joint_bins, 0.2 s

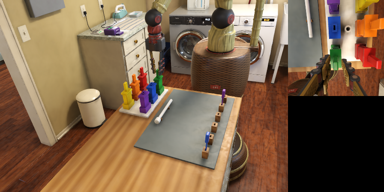R joints 37 2 33 102 0 42 -32, 418 -290 157, 0 0 -100, -9 -100 0, 28. Torso joints 264. Base. Camera 1490 108 708, -77 -36 -53, -36 93 -10

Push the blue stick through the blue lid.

124 123 122 127 128 141 132 54 128 128 128 128
